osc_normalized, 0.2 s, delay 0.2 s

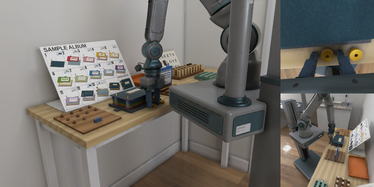R 289 223 16, 1 0 -100, 40 -92 1, 40. Base. Camera -526 623 338, 88 -37 -29, -40 -92 -4

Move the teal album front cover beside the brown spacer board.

[-0.003, -0.003, 0.193, -0.001, 0.000, 0.014, 0.27, 0.000, 0.000, 0.000]
